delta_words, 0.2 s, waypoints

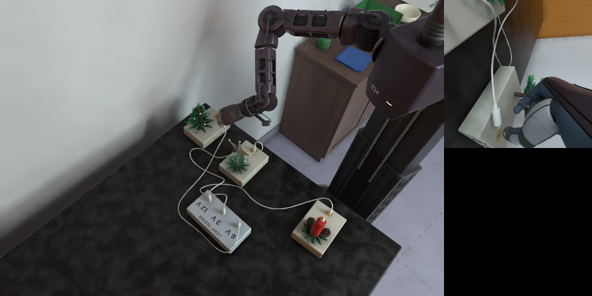R 6 993 824, -37 74 56, -83 0 -55, 13, tips 13 22 104, 13 57 105, 5 37 62, -8 34 55, -18 33 50. Base. Camera 2071, 0 82 57, 100 0 0

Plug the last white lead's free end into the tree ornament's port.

R left 1 down 13 close 1t500500500i500500500m500500500r500500500l500500500
